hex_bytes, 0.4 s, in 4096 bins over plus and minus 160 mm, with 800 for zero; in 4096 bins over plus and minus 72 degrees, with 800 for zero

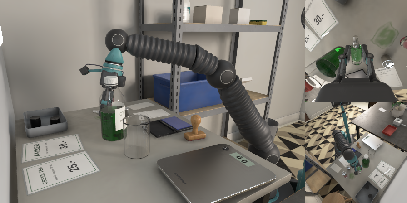R -156 263 711, -18 96 -21, 6 22 97, 30. Camera 317, 0 30 95, 100 -1 0

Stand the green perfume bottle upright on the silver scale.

4C889064282596C77EFF4
